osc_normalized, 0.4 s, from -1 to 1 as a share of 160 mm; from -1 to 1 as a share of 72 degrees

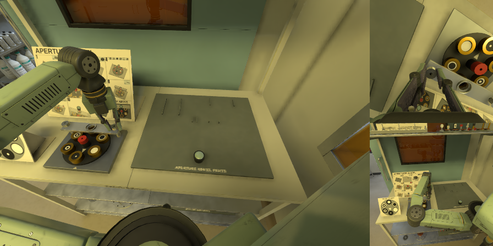R 688 19 884, 1 0 -100, 10 100 0, 23. Base. Camera 226 -38 1309, 59 -32 -74, -48 -88 0

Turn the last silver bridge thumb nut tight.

[0.005, 0.003, -0.001, 0.001, 0.004, -0.665, 0.78, 0.000, 0.000, 0.000]
